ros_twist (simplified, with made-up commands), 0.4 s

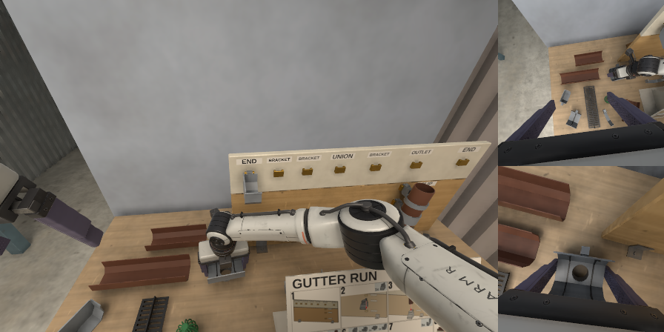R 533 26 27, 21 3 -98, 11 -99 -1, 109. L 388 280 392, 34 0 -94, 0 -100 0, 128. Base. Camera 159 -10 658, 83 -9 -54, -11 -99 0

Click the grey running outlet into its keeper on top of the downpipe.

right_twist: {linear: {x: 0.000, y: 0.000, z: 0.033}, angular: {x: -0.01, y: 0.00, z: 0.00}}
right_gripper: {position: 0.099}
left_twist: {linear: {x: 0.000, y: 0.000, z: 0.000}, angular: {x: 0.00, y: 0.00, z: 0.00}}
left_gripper: {position: 0.128}
cmd_vel: {linear: {x: 0.000, y: 0.000}, angular: {z: 0.000}}
